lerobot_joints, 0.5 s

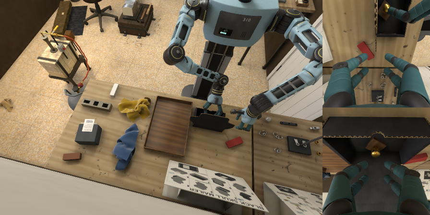R joints 74 14 -115 103 22 -76 20, 473 0 98, 68 2 -73, -3 100 0, 35, tips 19 -26 131, 19 25 131, -19 26 131, -19 -26 131. L joints 99 29 -117 84 -79 68 -129, 526 146 179, 0 0 -100, -100 -1 0, 36, tips 19 26 131, 19 -26 131, -19 -26 131, -19 26 131. Torso joints 812. Base. Camera 969 -183 1054, -44 -12 -89, -24 97 -1
{"right_j1.pos": 73.9, "right_j2.pos": 14.4, "right_j3.pos": -115.5, "right_j4.pos": 102.7, "right_j5.pos": 22.0, "right_j6.pos": -76.4, "right_j7.pos": 20.3, "right_grip.pos": 31, "right_thumb_x.pos": 18.5, "right_thumb_y.pos": -25.8, "right_thumb_z.pos": 130.9, "right_index_x.pos": 18.6, "right_index_y.pos": 25.4, "right_index_z.pos": 130.6, "right_middle_x.pos": -18.6, "right_middle_y.pos": 26.0, "right_middle_z.pos": 131.0, "right_ring_x.pos": -18.6, "right_ring_y.pos": -25.9, "right_ring_z.pos": 131.1, "left_j1.pos": 99.2, "left_j2.pos": 29.1, "left_j3.pos": -117.3, "left_j4.pos": 84.0, "left_j5.pos": -79.3, "left_j6.pos": 68.5, "left_j7.pos": -128.5, "left_grip.pos": 32, "left_thumb_x.pos": 18.5, "left_thumb_y.pos": 26.0, "left_thumb_z.pos": 131.2, "left_index_x.pos": 18.6, "left_index_y.pos": -25.9, "left_index_z.pos": 131.1, "left_middle_x.pos": -18.6, "left_middle_y.pos": -25.9, "left_middle_z.pos": 131.1, "left_ring_x.pos": -18.6, "left_ring_y.pos": 26.0, "left_ring_z.pos": 131.1, "t1.pos": 812.2, "forward.pos": 0.0, "left.pos": 0.0, "turn_left.pos": 0.0}

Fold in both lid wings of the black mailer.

{"right_j1.pos": 95.9, "right_j2.pos": 32.8, "right_j3.pos": -117.7, "right_j4.pos": 114.8, "right_j5.pos": 62.5, "right_j6.pos": -61.3, "right_j7.pos": -40.2, "right_grip.pos": 31, "right_thumb_x.pos": 18.5, "right_thumb_y.pos": -25.6, "right_thumb_z.pos": 130.8, "right_index_x.pos": 18.6, "right_index_y.pos": 25.6, "right_index_z.pos": 130.5, "right_middle_x.pos": -18.6, "right_middle_y.pos": 26.2, "right_middle_z.pos": 131.0, "right_ring_x.pos": -18.6, "right_ring_y.pos": -25.7, "right_ring_z.pos": 131.1, "left_j1.pos": 99.2, "left_j2.pos": 29.2, "left_j3.pos": -117.3, "left_j4.pos": 84.1, "left_j5.pos": -79.3, "left_j6.pos": 68.5, "left_j7.pos": -128.5, "left_grip.pos": 32, "left_thumb_x.pos": 18.5, "left_thumb_y.pos": 25.3, "left_thumb_z.pos": 131.3, "left_index_x.pos": 18.6, "left_index_y.pos": -26.1, "left_index_z.pos": 131.4, "left_middle_x.pos": -18.6, "left_middle_y.pos": -26.1, "left_middle_z.pos": 131.4, "left_ring_x.pos": -18.6, "left_ring_y.pos": 26.1, "left_ring_z.pos": 131.4, "t1.pos": 812.2, "forward.pos": 0.0, "left.pos": -0.1, "turn_left.pos": 0.0}
